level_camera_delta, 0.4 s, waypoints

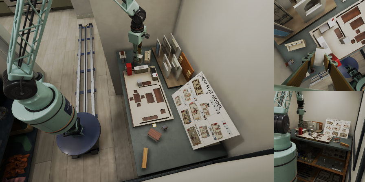R 0 775 832, 1 100 1, -47 1 -89, 36. Base. Camera 949, -1 84 54, 100 1 0

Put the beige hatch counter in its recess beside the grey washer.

R541488402498450497490 B500500500
